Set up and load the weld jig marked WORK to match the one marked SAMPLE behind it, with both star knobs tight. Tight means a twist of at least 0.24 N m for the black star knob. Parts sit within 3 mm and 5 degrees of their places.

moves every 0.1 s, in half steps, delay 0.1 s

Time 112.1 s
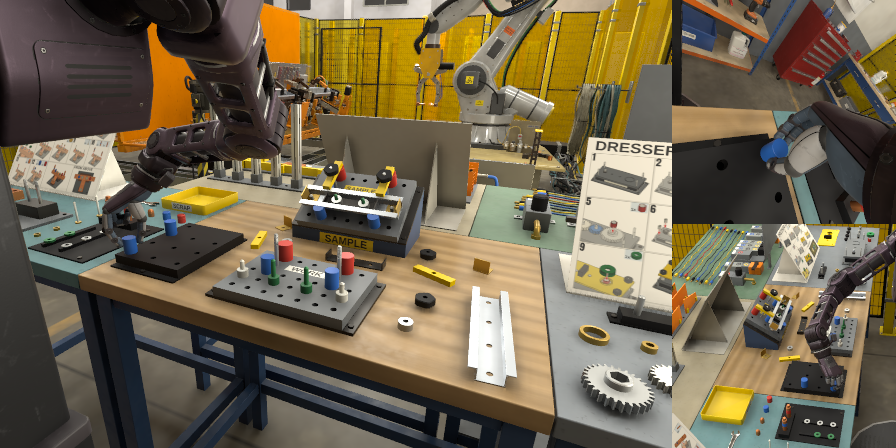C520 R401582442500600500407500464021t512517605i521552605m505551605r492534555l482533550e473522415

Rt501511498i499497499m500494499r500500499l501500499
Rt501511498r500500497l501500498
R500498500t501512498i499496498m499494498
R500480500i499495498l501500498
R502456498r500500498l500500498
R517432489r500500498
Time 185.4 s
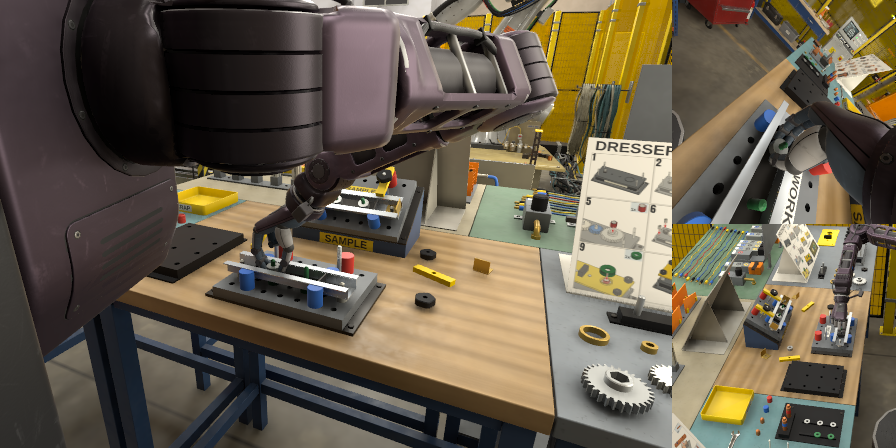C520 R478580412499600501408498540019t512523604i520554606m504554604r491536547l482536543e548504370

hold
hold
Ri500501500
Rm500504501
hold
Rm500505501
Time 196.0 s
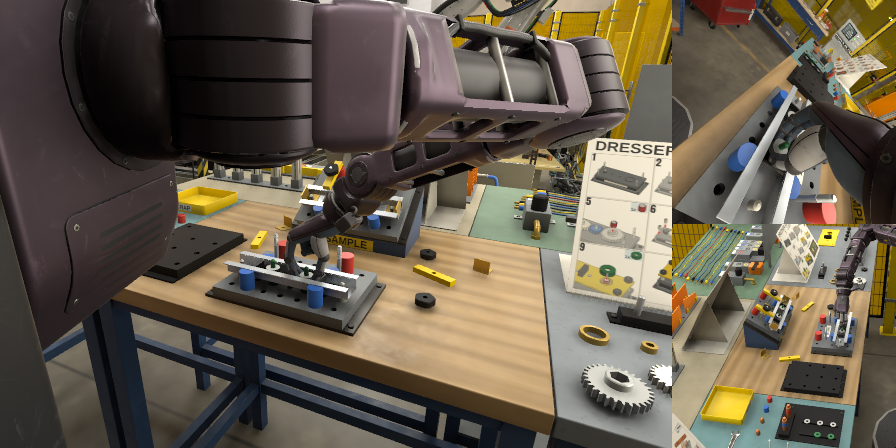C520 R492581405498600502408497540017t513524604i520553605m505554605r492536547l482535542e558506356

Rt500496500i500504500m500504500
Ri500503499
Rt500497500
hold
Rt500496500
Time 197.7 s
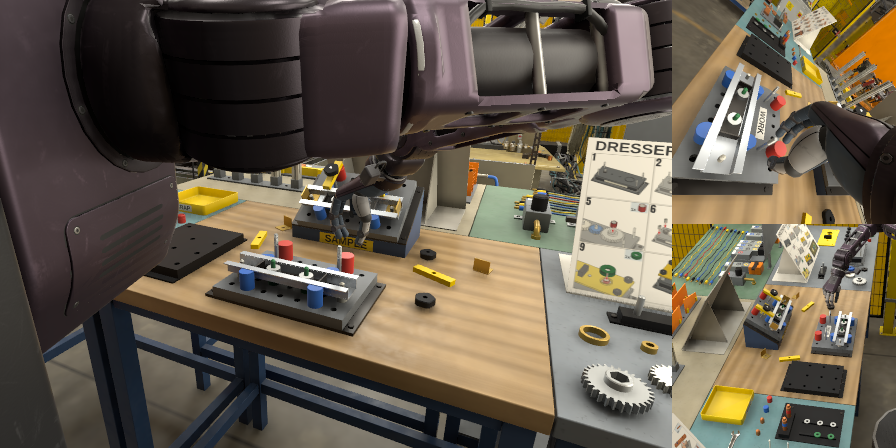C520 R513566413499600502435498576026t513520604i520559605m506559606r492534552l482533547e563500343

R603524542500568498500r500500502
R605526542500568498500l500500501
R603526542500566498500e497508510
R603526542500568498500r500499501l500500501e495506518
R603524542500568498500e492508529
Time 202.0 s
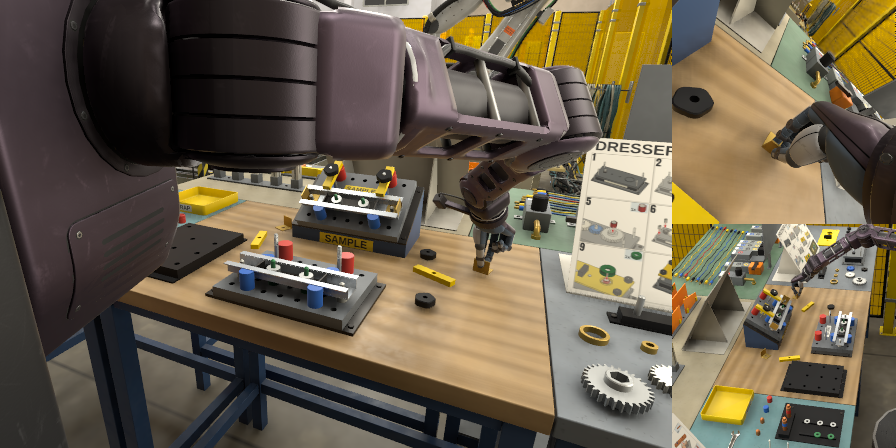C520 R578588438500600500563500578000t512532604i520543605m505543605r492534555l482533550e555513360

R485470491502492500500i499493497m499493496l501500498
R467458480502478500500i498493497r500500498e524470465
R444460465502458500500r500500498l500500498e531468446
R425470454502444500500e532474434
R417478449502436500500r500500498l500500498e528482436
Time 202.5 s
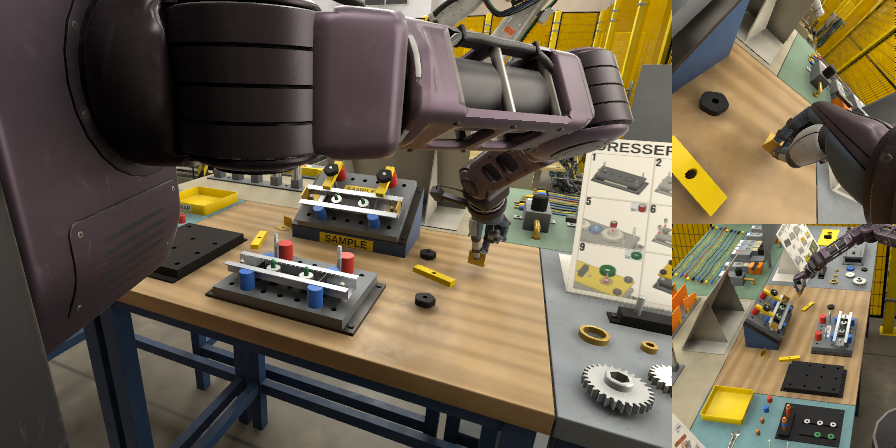C520 R573582435500600501551499586000t512533604i520543605m504543605r492533551l483533546e559508353

R413480447502434500500
R413480447502432500500t501514494r499500498l500501498
R411480447502432502500e515500445
R411480447500432502500
R411480447500432502500t501513495r500501499l500501499
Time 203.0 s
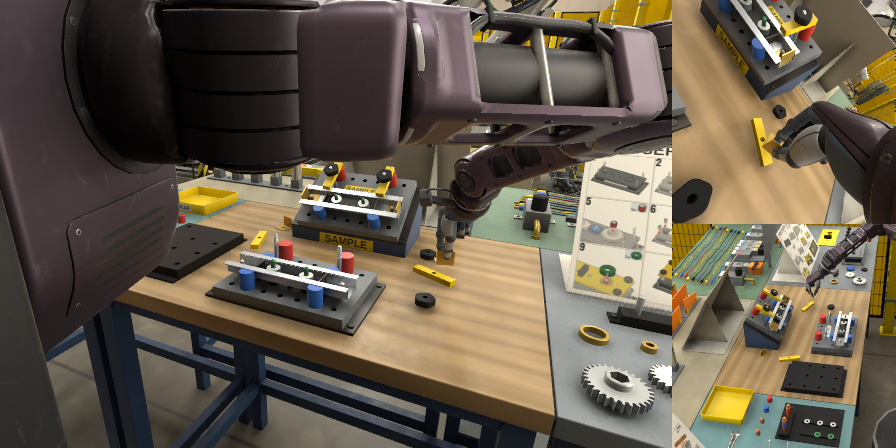C520 R553577423500600503499497600000t512533604i520543605m504543605r492533549l482534544e564505339

R411480447502432502500
R411480447502432502500
R411480447502430502500
R413480447500432502500r500501499
R411480447500432502500
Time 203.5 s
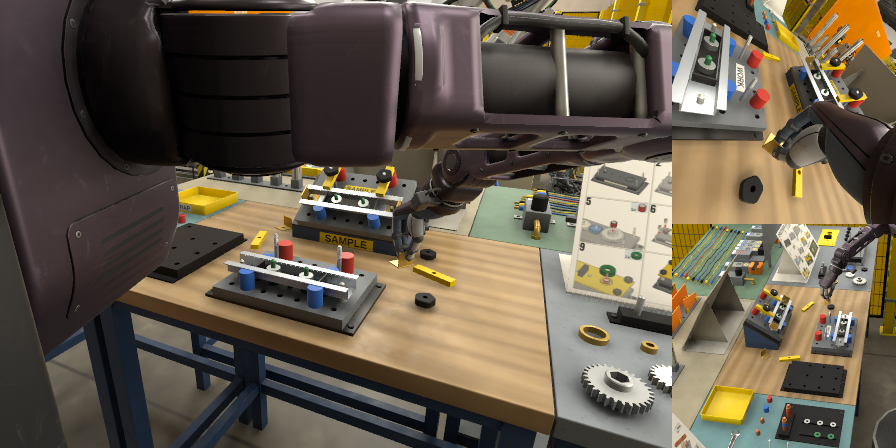C520 R532572410498600504446496584000t512533604i520543605m504543605r492534548l482535543e566505331

R415482451500434504500
R423486454500440504500
R438496463500452502500
R455510474500466502500
R471518484500480502500
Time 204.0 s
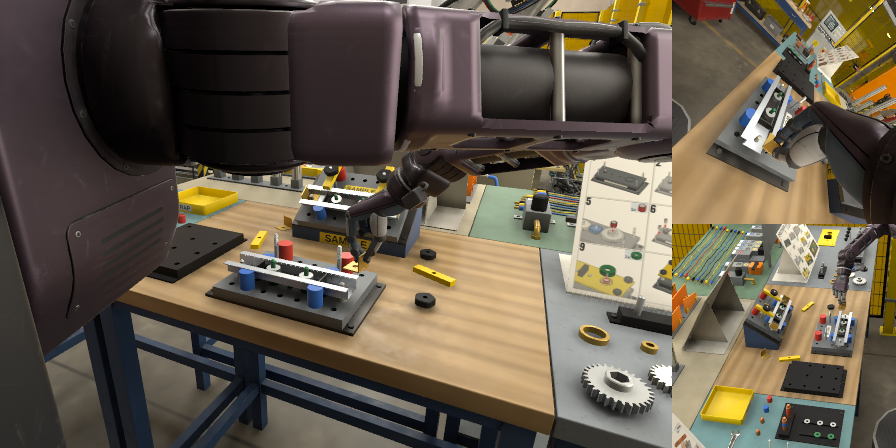C520 R514569399495600503412494548000t512533604i520543605m504543605r492535547l482535543e566505333

R486518493500490502500
R494510496
hold
hold
hold
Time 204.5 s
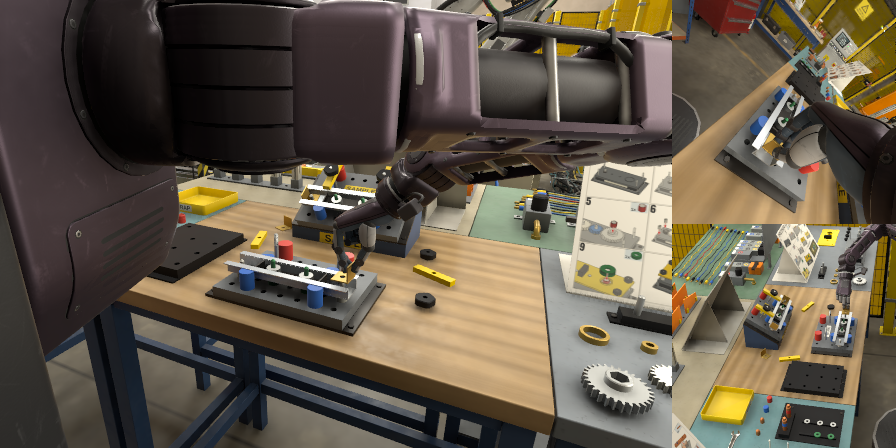C520 R510572397494600503408493539000t512533604i520543605m504543605r492535547l482535543e565507335

R500500500506502498500
R500500498518506497500
R500502496526506495500
R498504494524504493500
R496506496518500493500
R496506498
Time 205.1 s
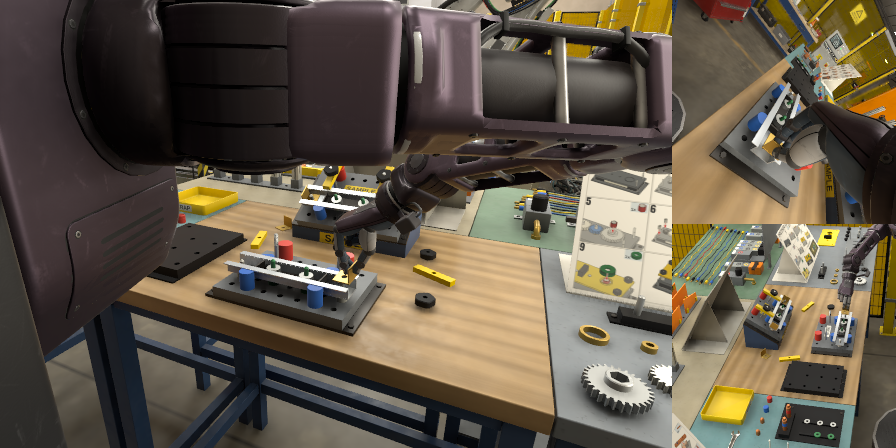C520 R511573397497599516409491541000t512533604i520543605m504543605r492535547l482535543e566507330

R498506498502500500500
R498504498498500502500t500513495i498492497r500501500
R498504498492500504500e499496512
R498504502484500507500
R500504508480500507500
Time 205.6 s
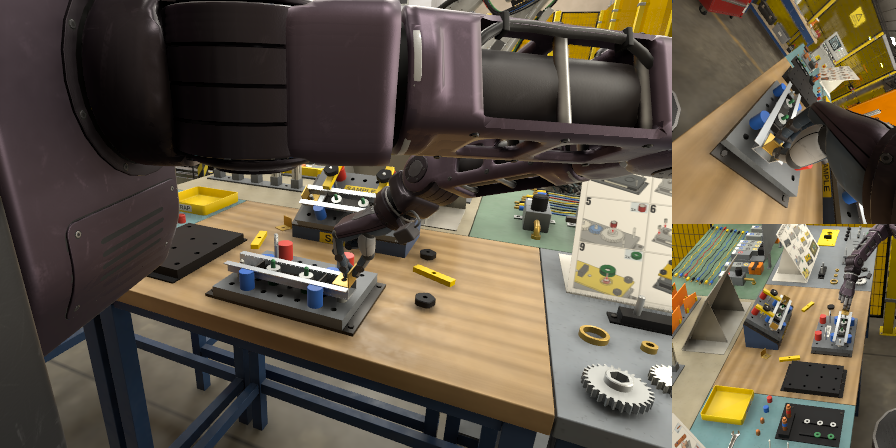C520 R511574396497598518409490540000t511533604i519543605m504543605r492536547l482535543e566507330

R500506508482500507500
R500506506488500505500
R498508502494500502500
R496510500
R496512500
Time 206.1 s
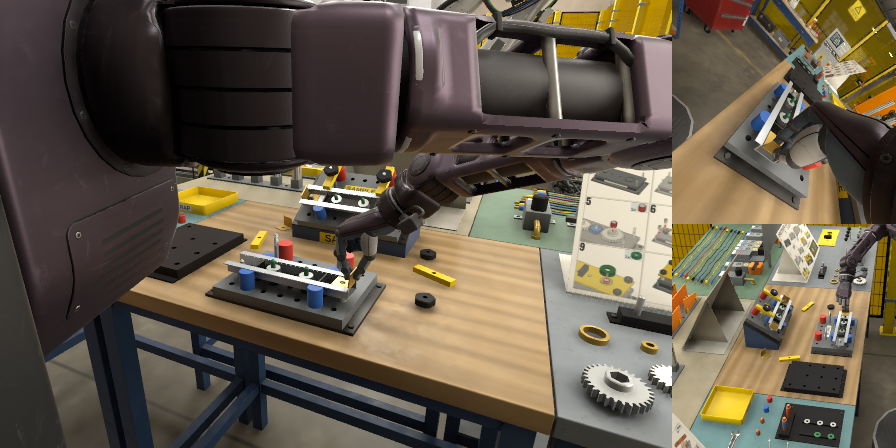C520 R511576397492600506409490541000t511532604i519542605m504543605r492536547l482535543e565507335

R498512500
R498510500
R498508500
hold
hold
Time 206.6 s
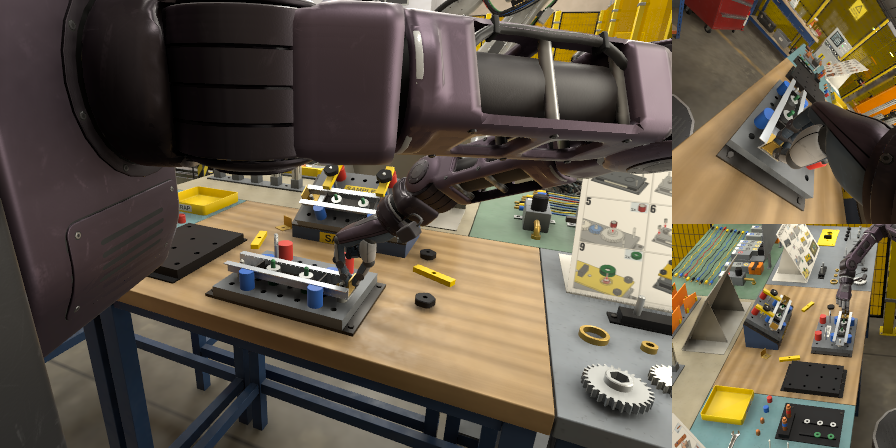C520 R511578397492600506409490541000t511532604i519542605m504543605r492536547l482535543e565508336

Rt500511496i499495498m500494497
Rt500504499i500498499m500498499
Rt500499500i500501500m500501500
Rt500497500i500503500m500503500
Rt500495500i500505500m500505500
Rt501493500i500510500m500509500r500500503l500500502
Rt501497500i500508500m501507500r500499503l500499503
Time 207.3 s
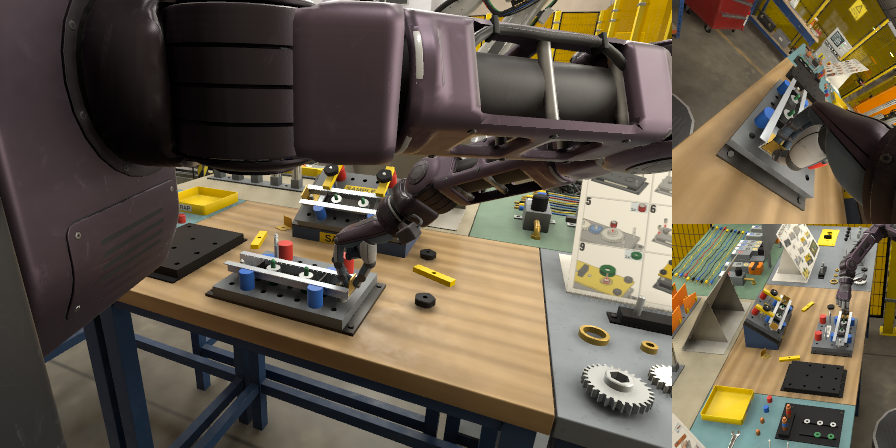C520 R511579398492600506409491541004t511529604i519545605m504546605r492536547l482535543e565508336

Rm501504500r500498506l500498505
Rt501501500i501504501m501501500r500499503l500499503
Rr500500503l500500503
R498496500i501503501r500500502
R498482500i501503501
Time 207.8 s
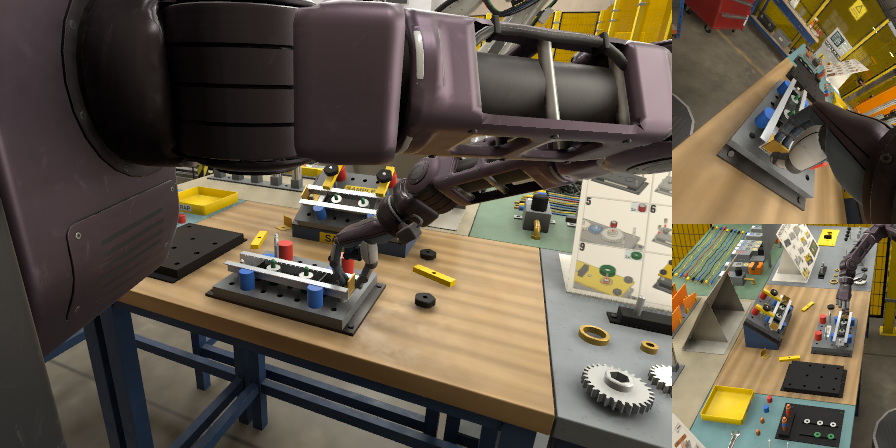C520 R511579397492600506409491541013t512526604i520551605m505553605r492534553l482533548e565508336

R498464500r500500502
R498446500i500499500l501499501
R498434500r500500501
R496442498
R498458498
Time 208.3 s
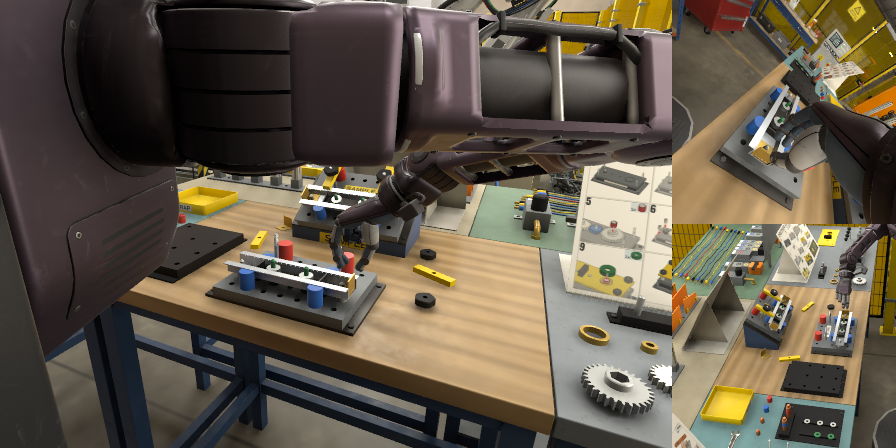C520 R511569398493600507409491541014t512526604i520553605m505553605r492534555l482533550e566506333

R498478500
hold
R498498500
hold
hold
B501503498
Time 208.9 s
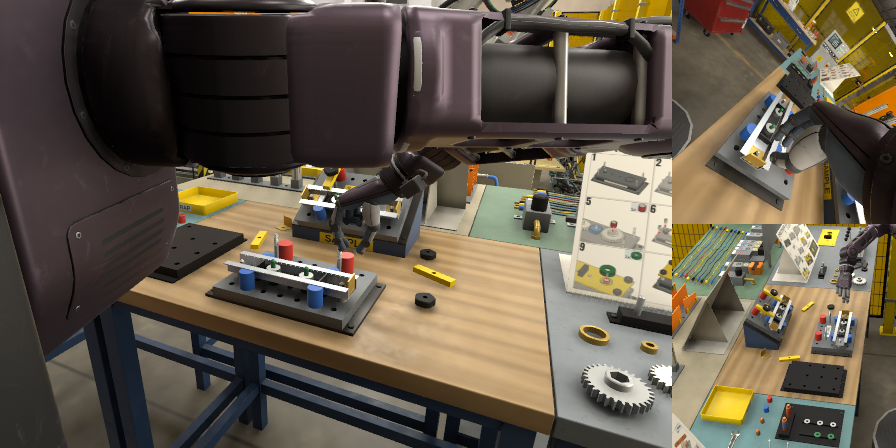C520 R511564397493600506409491541014t512526604i520553605m505553605r492534555l482533550e566505331

B505510494
B510522487
B516533480
B520543474
B524551470
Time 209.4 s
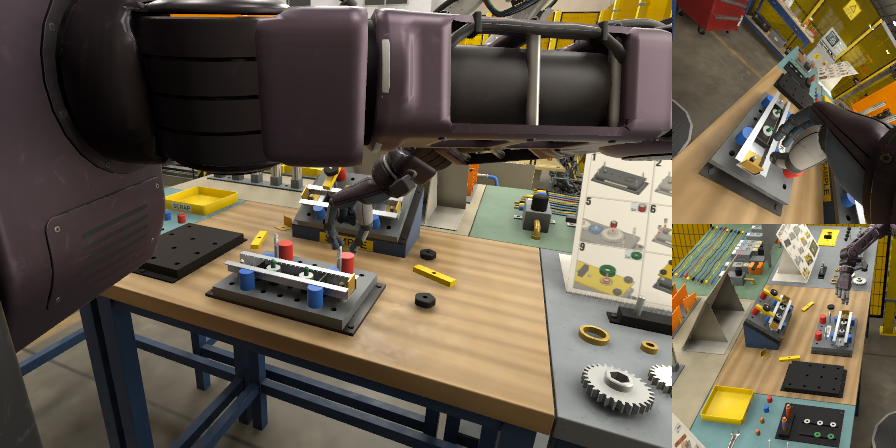C520 R507564400492599507411490544014t512526604i520553605m505553605r492534555l482533550e559505332

B527557467
B529559465
B529559464
B528558465
B526554468
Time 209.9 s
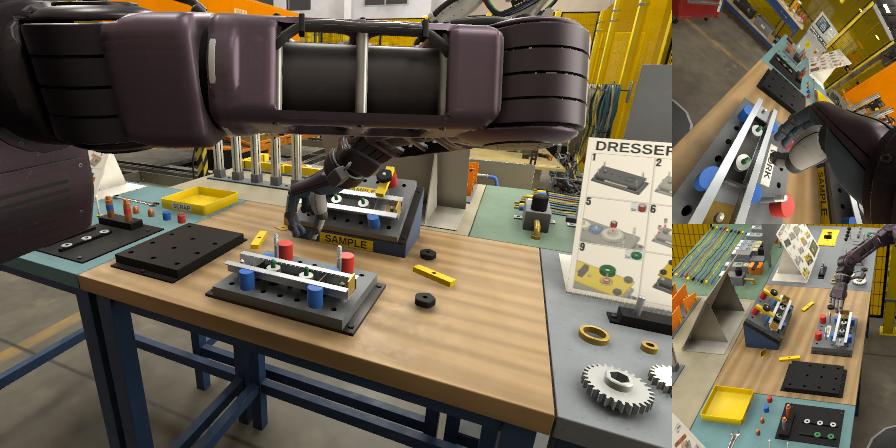C520 R491564411494600507417491555014t512526604i520553605m505553605r492534555l482533550e535505337

B523548471
B519539476
B513528483
B508518490
hold
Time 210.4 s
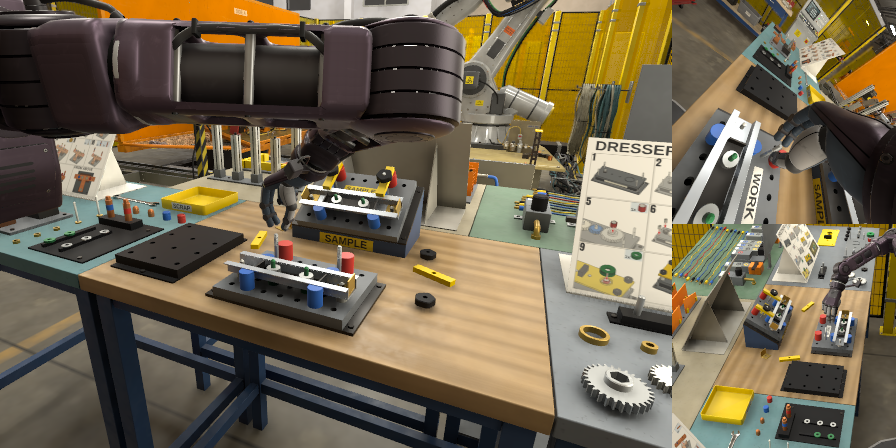C520 R479564422494600508423491563014t512526604i520553605m505553605r492534555l482533550e517505343

hold
hold
hold
hold
R493502520500512498500t500499500i500501500m500501500
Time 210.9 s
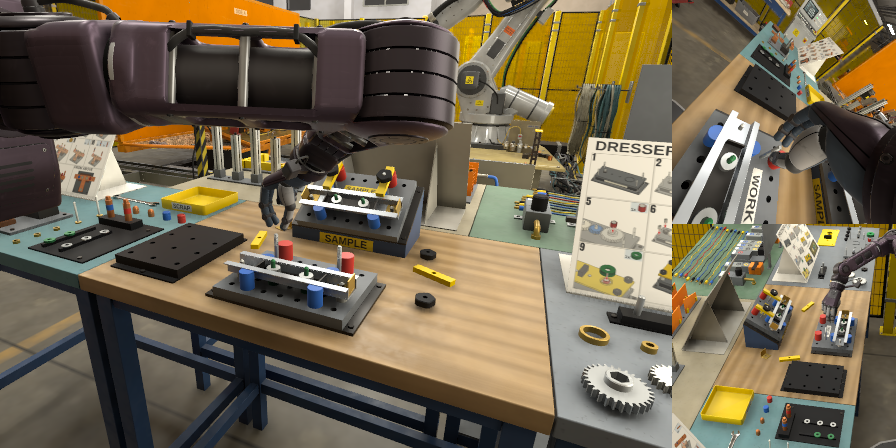C520 R479564422494600508423490563014t512526604i520553605m505553605r492534555l482533550e515505344

R494506540500528496500
R494510566500544494500
R493512583500554494500
R491512593502560494500
R489512597502564492500
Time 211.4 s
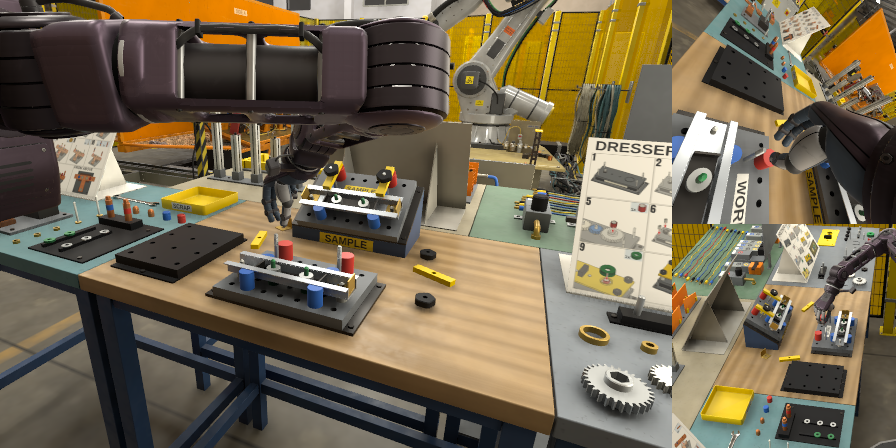C520 R478566433499600508441493580016t512525604i520553605m505554605r492534555l482533550e516503353

R489512599502566492500
R490510601502566492500
R490510603500566492500
R490510603500566492500e455520619
R490512603498568492500e443514621
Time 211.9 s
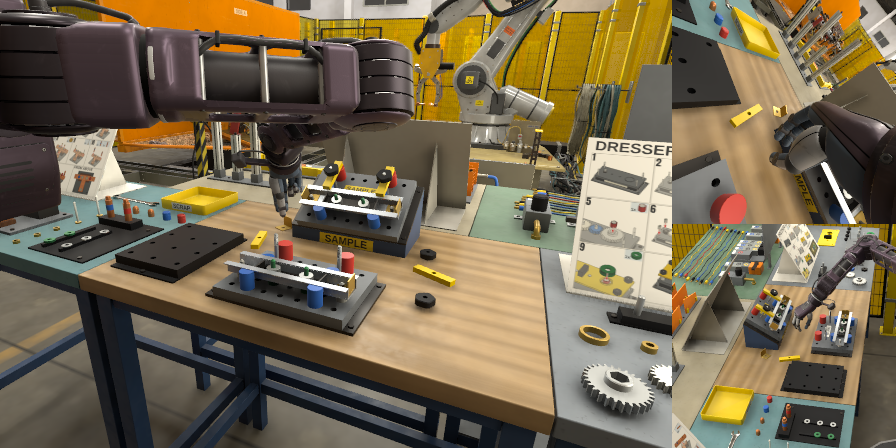C520 R477569456508600505489496599016t512525604i520553605m505554605r492534555l482533550e512507377

R492512601498568492500
R492512601498566492500
R492512601496566494500
R491514597496564494500e390516608
R491518593496562494500e373510601
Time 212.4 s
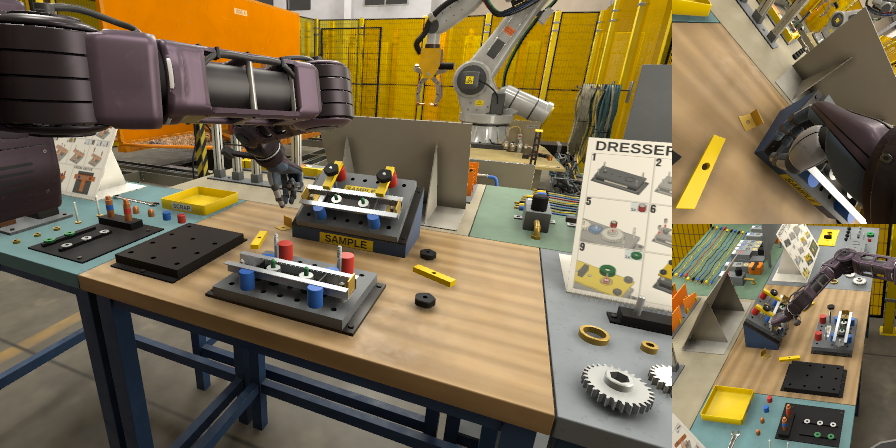C520 R475572481513599495543499590016t512525604i520553605m505554605r492534555l482533550e495511405

R492526577498550496500e380520579
R493534554498538496500e391530556
R496534528500522498500
R497524510
R500512500
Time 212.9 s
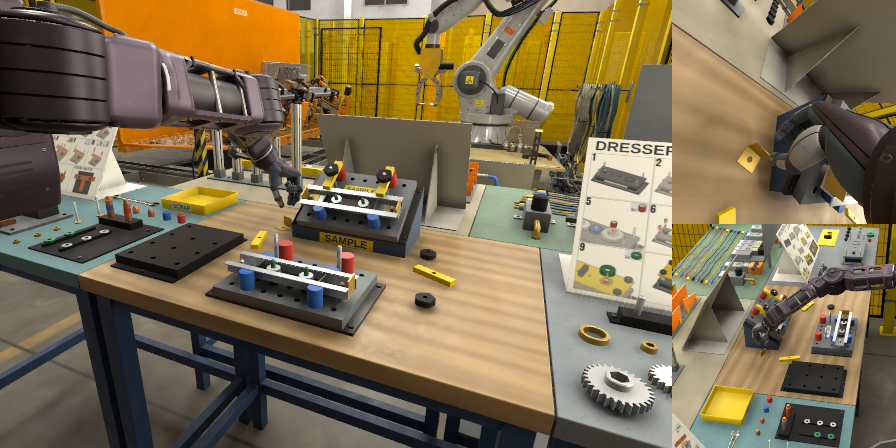C520 R474579497511598487573500568016t512525604i520553605m505554605r492534555l482533550e469516423

hold
hold
R498500500
hold
hold
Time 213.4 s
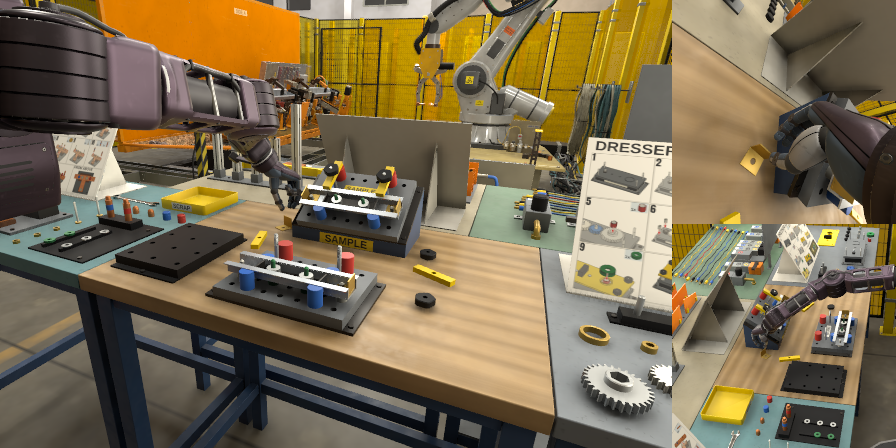C520 R474580497512599487574500568016t512525604i520553605m505554605r492534555l482533550e468517423

hold
R500512498500502500500
R502526496500504500500
R500532496
R498530498
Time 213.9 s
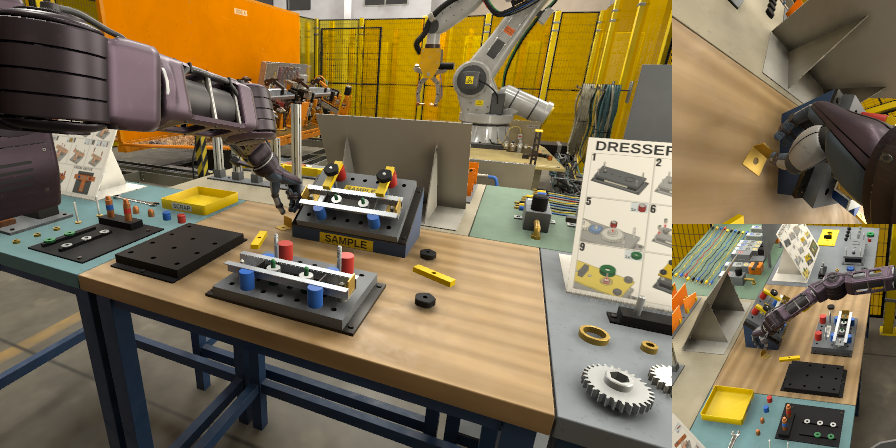C520 R475584497511599487575500566016t512525604i520553605m505554605r492534555l482533550e467519423

R498520498
R498514498
hold
hold
hold
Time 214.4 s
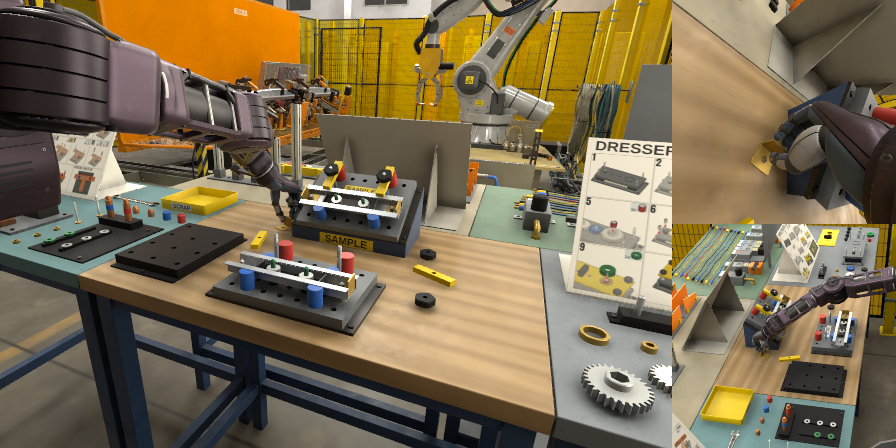C520 R475588497511599487575500566016t512525604i520553605m505554605r492534555l482533550e465522423

Rt500504500i500495500m500496500
hold
Rt500504500i500494500m500495500
Rt500504500i500494500m500495500
Rt500504500i500494500m500495500
Rt500504500i499495499m500495500
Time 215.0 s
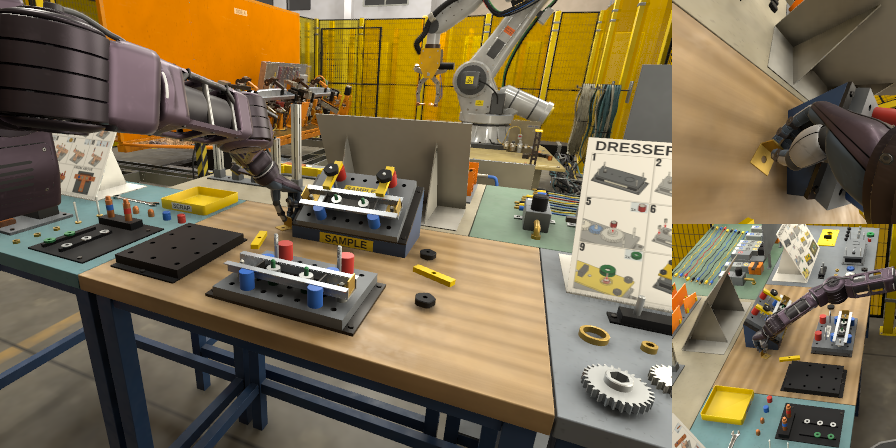C520 R475588497511599487575500566004t512530604i521546606m505547605r492534555l482533550e465522423

R498496498t500504500i499496499m500495500
R498478496500498498500t501503499m500499499
R495456488500492498500t501509496i499496498m500498497r500500498l500501499
R494442468500478500500t502514494i498493497m500495496l500500498
R489442445500462500500t502514494r500500497
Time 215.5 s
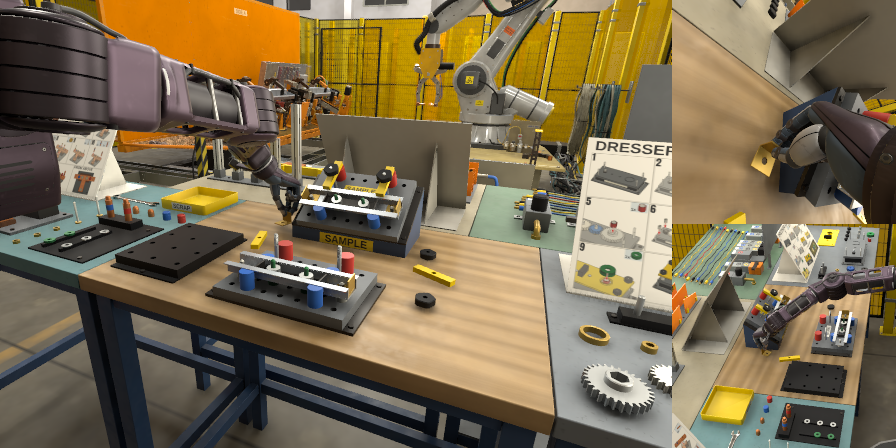C520 R474583496513598488572499569000t513532604i520543605m505545605r492534554l482533549e468520423

R486454423500448500500l501500498e611448440
R483470411500438500500t501512495i498493497r500500498l501500498e606454426
R481484405498434500500m499494497r500500498e594468421
R479488405498434500500r500500498l500500498e584474417
R479490407500434500500
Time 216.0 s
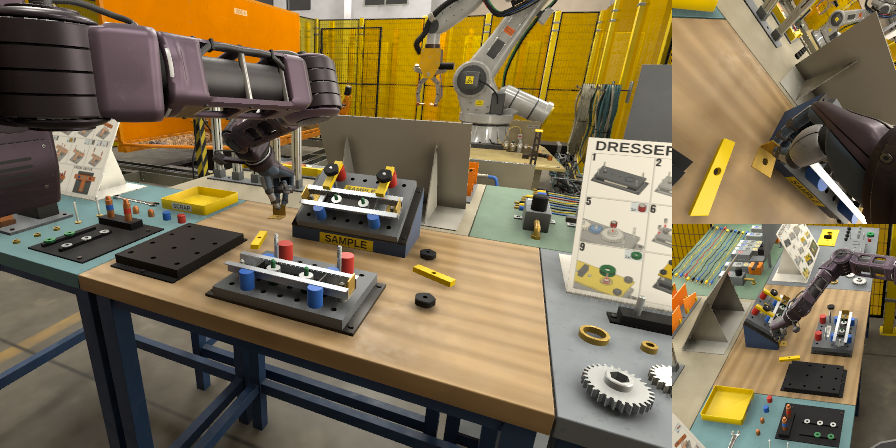C520 R471574478518598496534498594000t512533603i520543605m505545604r492534551l483533546e493508408

R481490407500432502500r500500498l500500498
R481488407500432502500
R481490407500432502500
R481488407500432502500r499501498l500501499
R481488407500432502500
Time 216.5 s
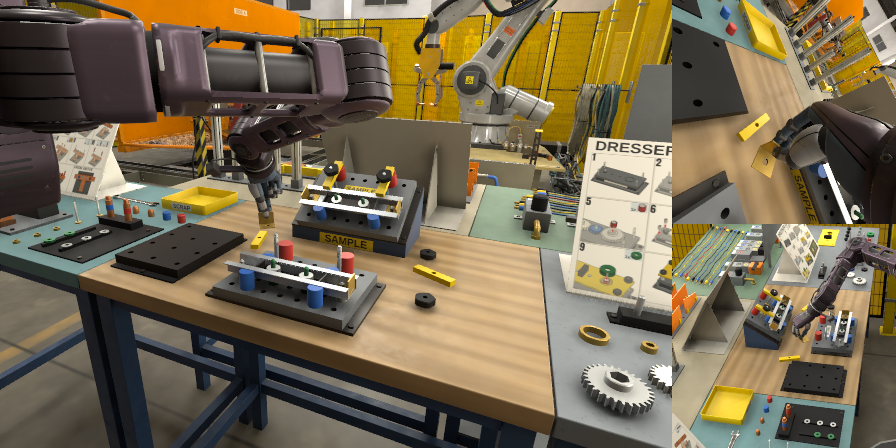C520 R467571456517598507479497598000t512533603i520543605m505544604r492534549l483533544e508505387

R481488409500434502500e526462422
R481490409500434502500e520468425
R483490407498432502500e518478421
R483490409498432502500e516498419
R483490417500438502500e512508425
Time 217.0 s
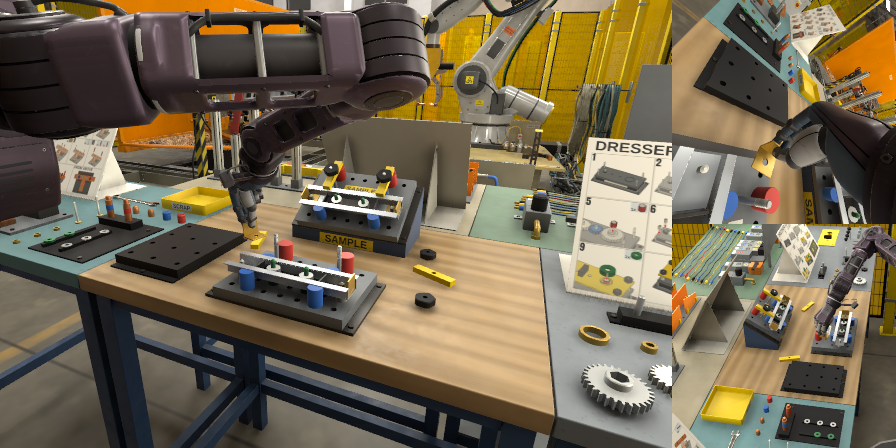C520 R463569434510598515430496572000t512533603i520543605m505544604r491535548l482534543e514499367

R484494425500444504500e506518436
R487506443500456504500e503524454
R490516463500468502500e503522474
R493520480500482500500
R496516492
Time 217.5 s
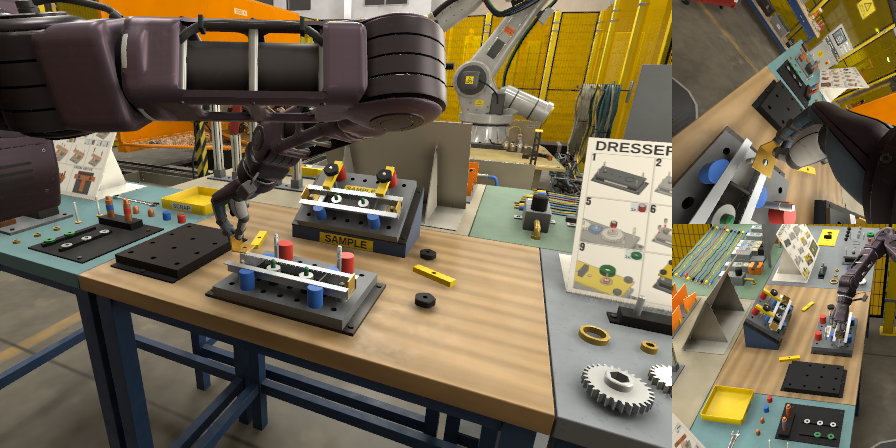C520 R460570420502598518409495541000t512533603i520543605m505544604r491535548l482534543e516503354

R498512498
R498504500
hold
hold
R496500500498504502500
R496500502498514506500
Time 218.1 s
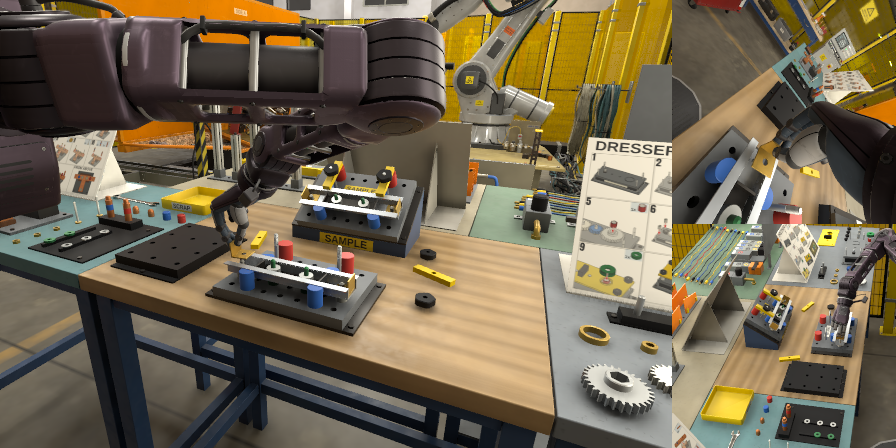C520 R460572419502598518408495540000t512533603i520543605m505544604r491535548l482534543e516504354

R494500502500518508500
R494500500510514501500
R494502496518506495500
R494504496522502491500
R494506494518500493500
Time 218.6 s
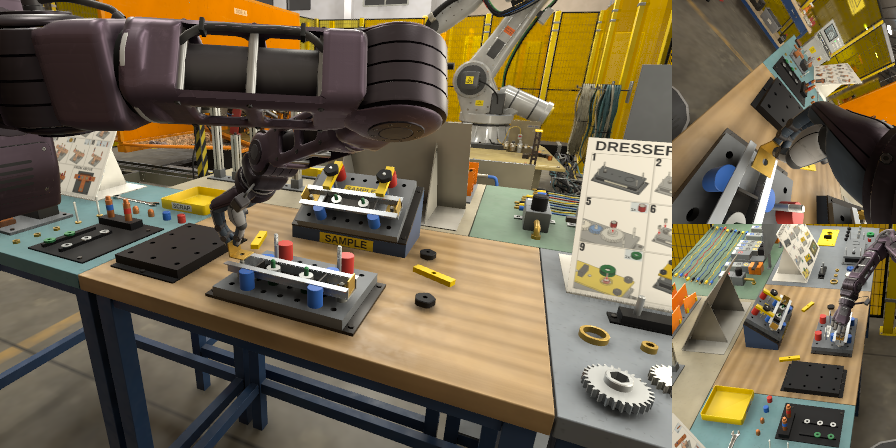C520 R460572419502597523413491548000t512533603i520543605m505544604r491535548l482534543e516505351

R496508496512498495500
R498508498504500498500
R496506500498500500500
R496504500492500502500
R498502504486500505500
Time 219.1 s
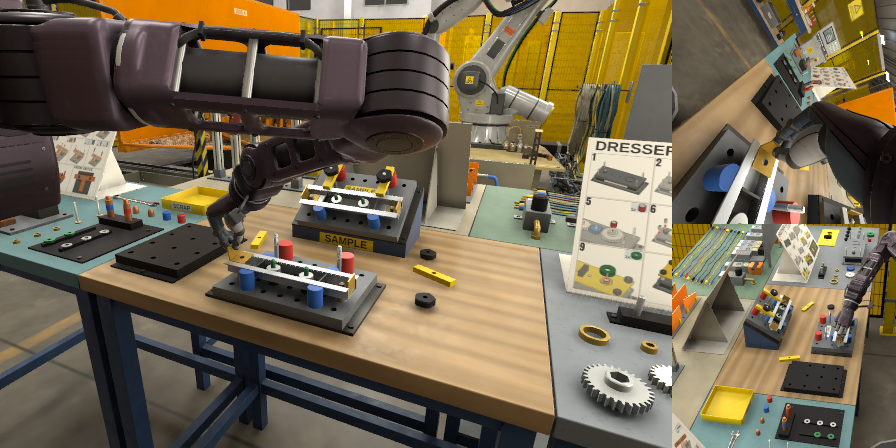C520 R459573419505595531412490547000t512533603i520543605m505544604r491535548l482534543e516507349

R500502506480500507500e501494520
R500504508480500509500
R500508506486500507500i499494498r500501499l500501499
R500510504
R498510500498500500500
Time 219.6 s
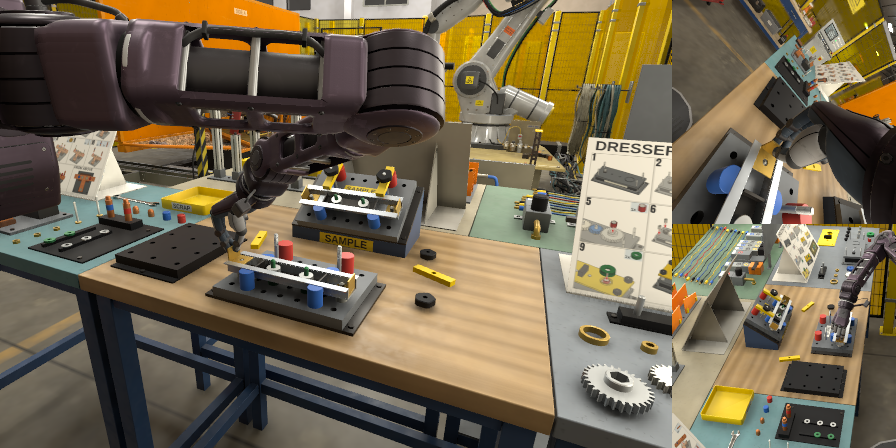C520 R459575420500598518413491548000t512533603i520543605m505545604r491535547l482534543e516506353

R498510498
R500510500
R500510500
R498508500
hold
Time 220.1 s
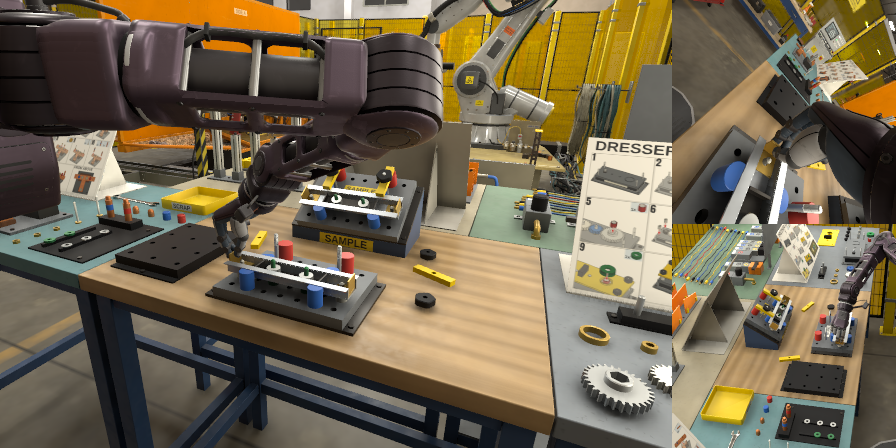C520 R460577420499598517413491548000t512533603i521543605m505545604r491535547l482535542e516507354

hold
R498502500t502511496i498495498m500495498r500501500
Rt501504499i499498499m500498499
Rt500499500i500501500m500501500r500499500
Rt500497500i500503500m500503500r500499500
Rt500496500i500505500m500505500
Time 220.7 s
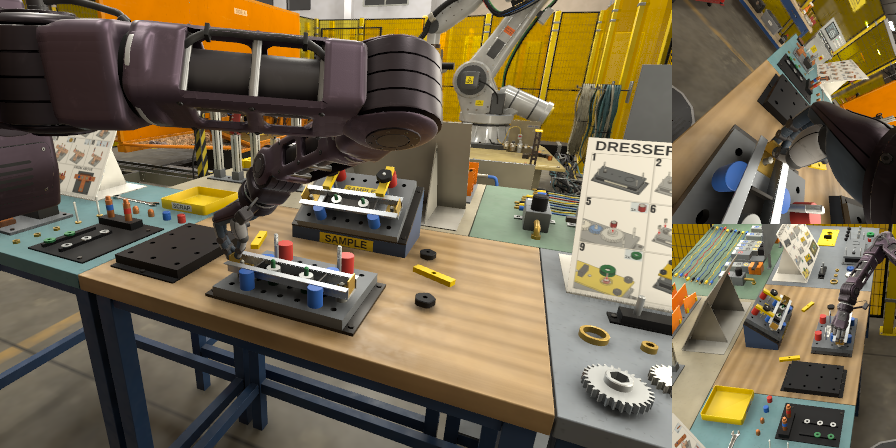C520 R460578420499598518413491548000t512532604i521543605m505545605r492536547l482535542e516507355

Rt500485500i501518500m500514500r500500503l500499502
Ri500516500m500514501r500499503l500499504
Rt500487501r500499506l500499503
Rt500487502i499504500l501499505
Rt500487502i499501500
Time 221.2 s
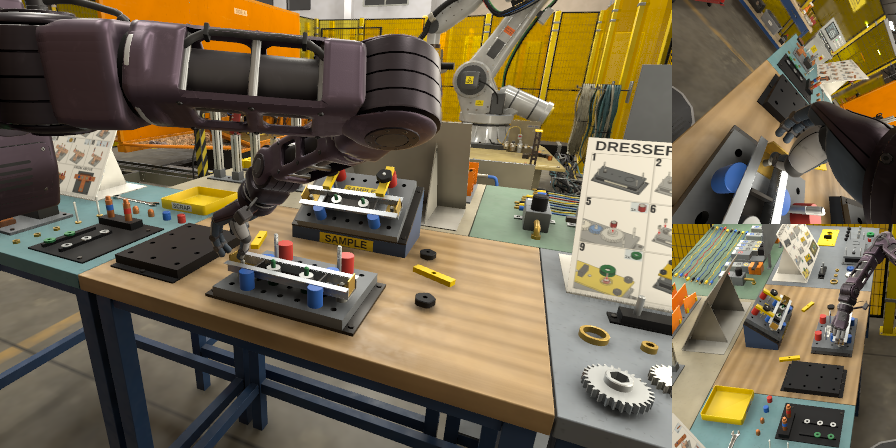C520 R459578420499598517413491548024t513524603i521561605m505560605r492534551l482534546e516507355

Rt500486502r500500502
Rt500485502r500500502
Rt500484502l500500501
Rt500483501
R502502498t500482501
R502488500498500500500t500482501
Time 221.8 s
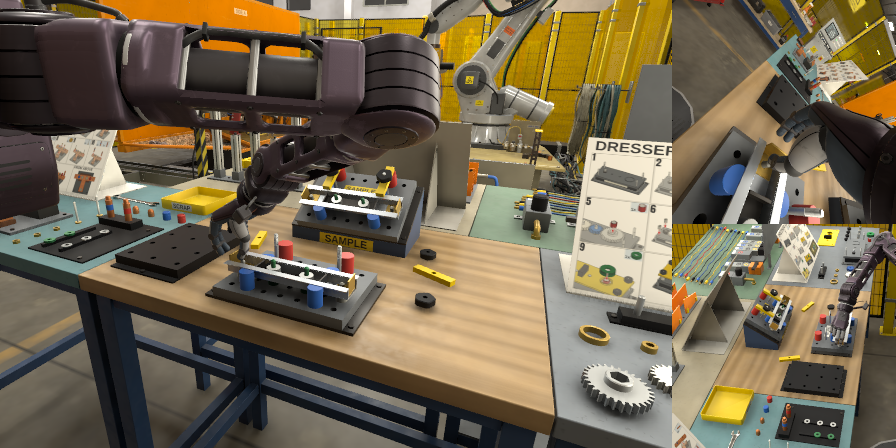C520 R459577420499598518413491548027t513522603i520562605m505561605r492534555l482533550e516507355

R502472508498498500500t500481501
R500468540492494500500t500499500
R500480576486490501500t500509500
R500502606482486503500t500511500
R501518618480484503500t500508500
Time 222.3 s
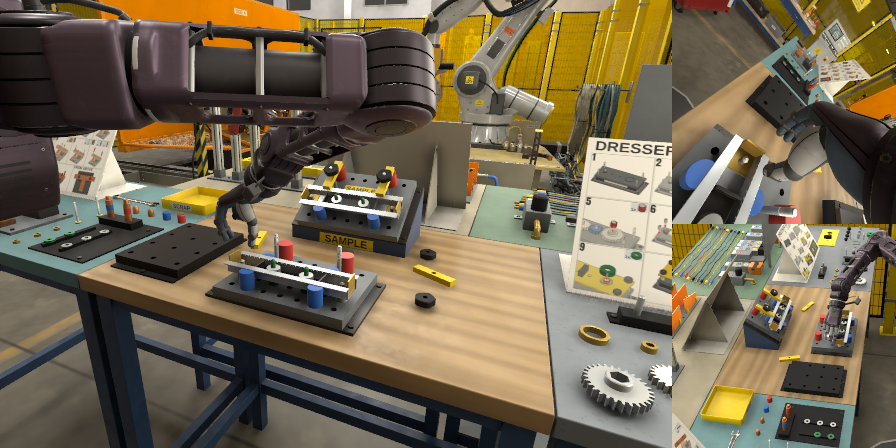C520 R460573429498599511411493544038t513511605i520562605m505561605r492534555l482533550e515505361

R501528620480484503500
R501530620480484503500e443532631
R499530618480484501500
R498528616480484499500
R500524600484486499500
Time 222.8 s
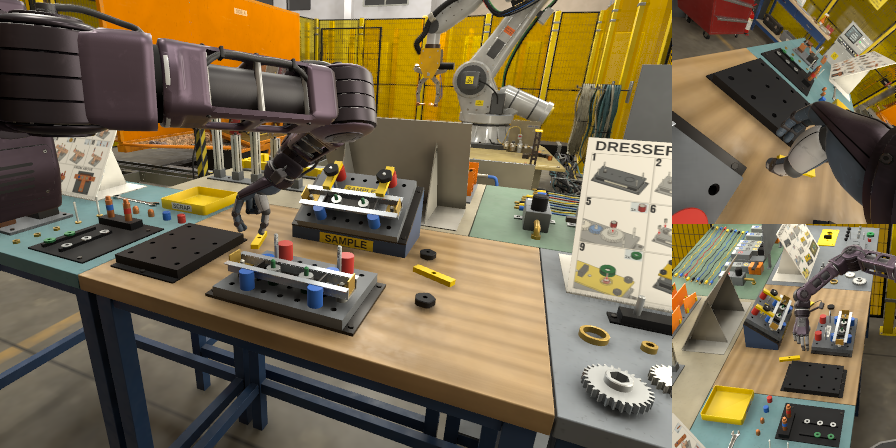C520 R461580457495600493405497532032t513517605i520562605m505561605r492534555l482533550e504512393

R500520580488490499500
R501514554492494498500
R500510532494496498500
R501504514
R500502504
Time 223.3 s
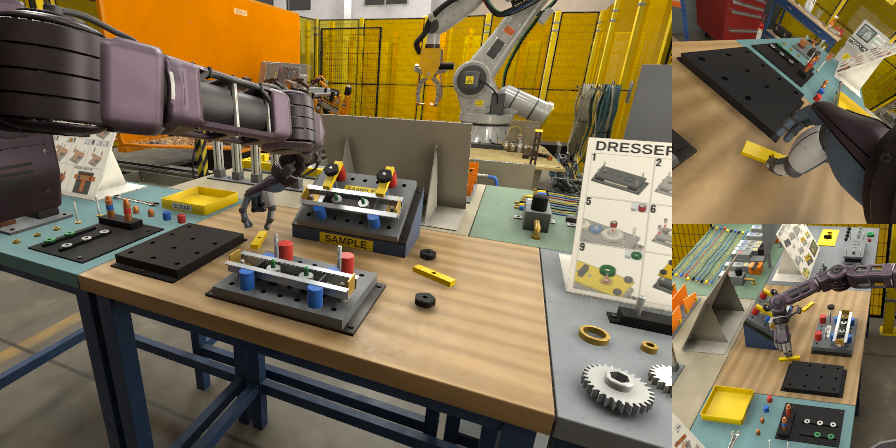C520 R461584472494598483403499525032t513517605i520562605m505561605r492534555l482533550e484521413

hold
hold
hold
R498512498502502498500
R498526498502506496500
R498534496
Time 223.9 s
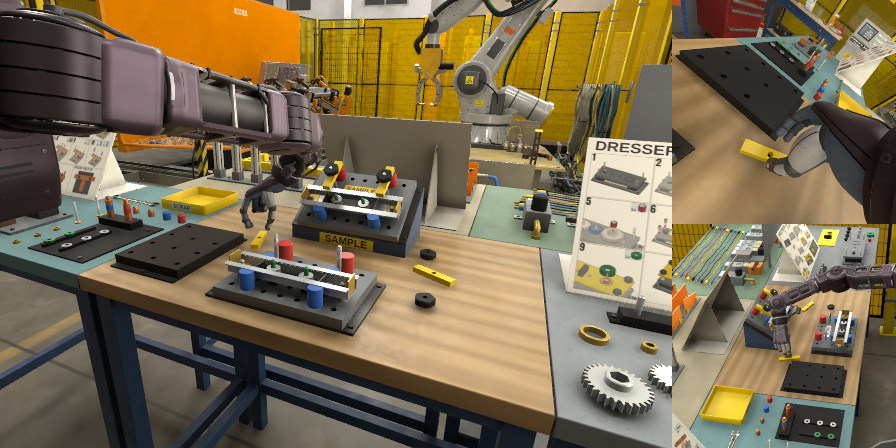C520 R461585472495598483403500526032t513517605i520562605m505561605r492534555l482533550e482521414

R500528498
R498520498
R498512500
R496506500
hold
